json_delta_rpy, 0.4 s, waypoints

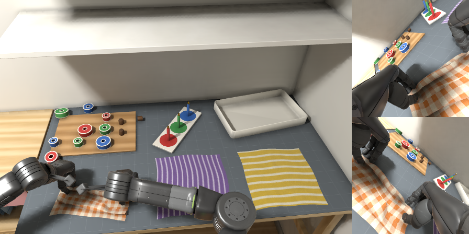R 600 -68 15, 0 1 -100, 100 0 0, 19, tips 15 18 124, 21 52 126, 4 52 126, -12 58 121, -28 55 109. L 654 112 16, 0 0 -100, -95 30 0, 11, tips 14 -23 125, 21 -50 126, 4 -47 126, -13 -47 122, -27 -49 109. Base. Camera 39 -187 855, 74 -8 -67, -10 -100 1

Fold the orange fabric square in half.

{"right": {"position": {"x": -1.2, "y": -0.5, "z": -4.0}, "rotation": {"roll": -0.1, "pitch": 0.2, "yaw": 0.1}, "grip": 0.00, "thumb": {"thumb_x": 0.8, "thumb_y": 16.0, "thumb_z": -2.0}, "index": {"index_x": -1.0, "index_y": -10.7, "index_z": -3.5}, "middle": {"middle_x": -0.1, "middle_y": -5.0, "middle_z": -2.0}, "ring": {"ring_x": 0.0, "ring_y": -10.3, "ring_z": 0.0}, "little": {"little_x": 0.0, "little_y": -5.0, "little_z": 0.0}}, "left": {"position": {"x": -0.1, "y": 0.5, "z": -3.2}, "grip": 0.00, "thumb": {"thumb_x": 2.2, "thumb_y": -22.5, "thumb_z": -4.3}, "index": {"index_x": -1.3, "index_y": 8.0, "index_z": -3.0}, "middle": {"middle_x": 0.0, "middle_y": 4.3, "middle_z": -2.3}, "ring": {"ring_x": 0.0, "ring_y": 0.1, "ring_z": 0.0}, "little": {"little_x": 0.2, "little_y": 0.2, "little_z": 0.0}}, "base": {"forward": 0.0, "left": -0.1, "turn_left": 0.0}}
